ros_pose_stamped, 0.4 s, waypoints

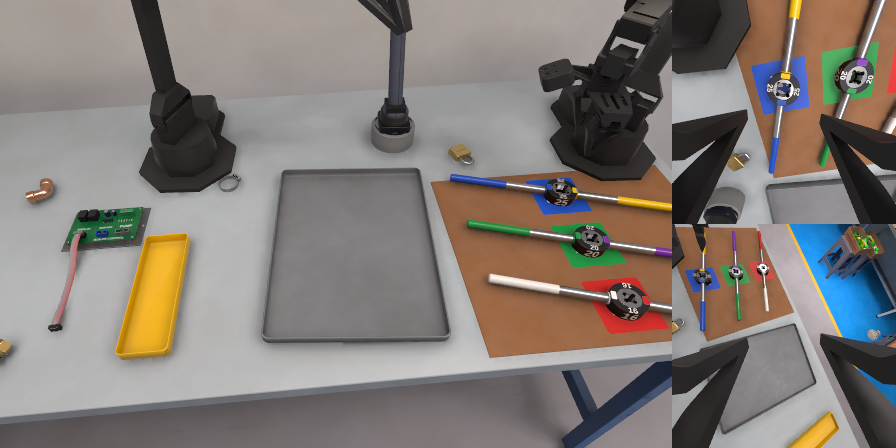R 284 -49 400, 46 44 -78, 89 -29 36, 66. L 201 318 145, 2 -1 -100, 99 -16 2, 66. Camera 839 -132 647, -67 -1 -75, 2 100 -2
right_pose: {position: {x: 0.2835, y: -0.0491, z: 0.3999}, orientation: {x: -0.731, y: -0.594, z: -0.334, w: 0.026}}
right_gripper: {position: 0.0655}
left_pose: {position: {x: 0.2010, y: 0.3180, z: 0.1454}, orientation: {x: 0.761, y: 0.648, z: 0.007, w: 0.010}}
left_gripper: {position: 0.0660}

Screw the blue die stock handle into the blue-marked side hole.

finished: true
